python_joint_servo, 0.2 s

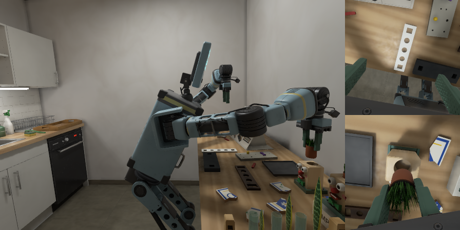R joints 127 32 -83 59 91 -104 8, 636 -291 187, -1 0 -100, 33 -94 -1, 37. L joints 150 44 -76 108 126 -115 75, 379 210 352, 0 0 -100, 0 -100 0, 110. Torso joints 391. Base. Camera 159 -1088 451, -12 98 -14, 99 11 -5
right.servo_j([2.217, 0.562, -1.451, 1.037, 1.592, -1.821, 0.145])
right.gripper.move(0.037)
left.servo_j([2.621, 0.773, -1.330, 1.878, 2.197, -2.010, 1.301])
left.gripper.move(0.110)
torso.move(0.391)
base.move(0.000, 0.000, 0.000)

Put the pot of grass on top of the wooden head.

right.servo_j([2.158, 0.551, -1.432, 1.024, 1.554, -1.786, 0.137])
right.gripper.move(0.035)
left.servo_j([2.606, 0.779, -1.337, 1.891, 2.189, -1.997, 1.300])
torso.move(0.397)
